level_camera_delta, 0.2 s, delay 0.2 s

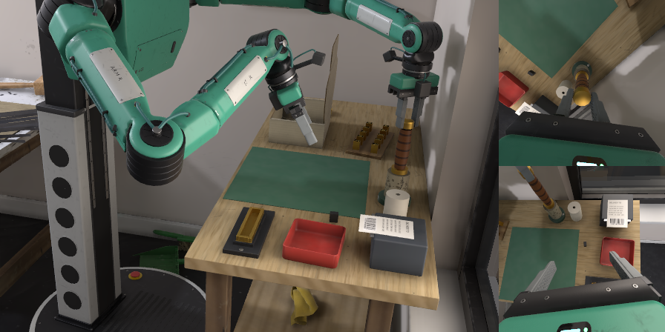R 155 481 1263, 49 87 1, 1 0 -100, 106. L 409 495 1374, -1 100 0, 93 0 38, 33. Base. Camera 716, 2 42 91, 100 -4 0

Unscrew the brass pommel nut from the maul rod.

R500500500500500500500 L500497501500394500491 B500500500
